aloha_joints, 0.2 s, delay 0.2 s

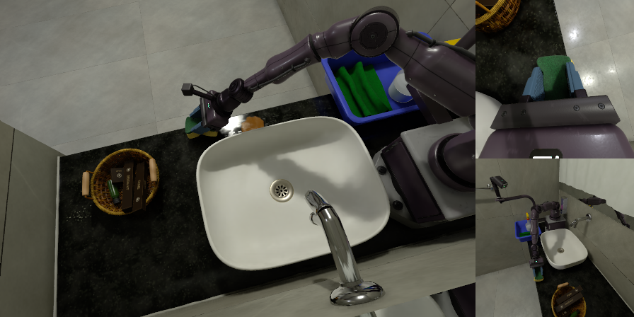R joints 53 74 29 68 49 7 85, 545 -318 862, 73 -7 -68, -10 -100 0, 38. Camera 491 63 1497, -5 -35 -93, -97 24 -4
[0.920, 1.298, 0.504, 1.182, 0.852, 0.125, 1.487, 0.41]

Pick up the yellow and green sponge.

[0.952, 1.368, 0.390, 0.938, 0.662, 0.693, 1.372, 0.39]
